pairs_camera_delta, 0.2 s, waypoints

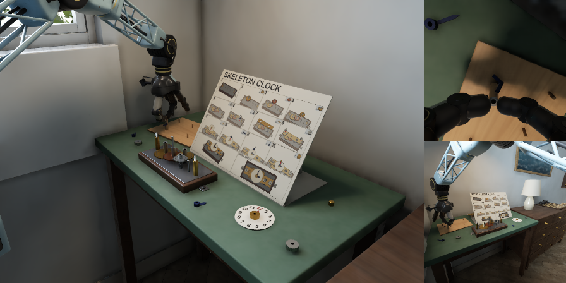R -180 -88 1299, 0 91 40, 39 -37 84, 6, tips 0 -18 158, 30 121 160, 0 12 160, -30 121 160. Base. Camera 494, 0 -92 -40

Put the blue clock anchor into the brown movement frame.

position x=+0 y=-4 z=-1 grip=-6 thumb thumb_x=+0 thumb_y=+7 thumb_z=-4 index index_x=+0 index_y=-8 index_z=+6 middle middle_x=+0 middle_y=-11 middle_z=-6 ring ring_x=+0 ring_y=-8 ring_z=+6 | base forward=+0 left=+0 turn_left=+0.0
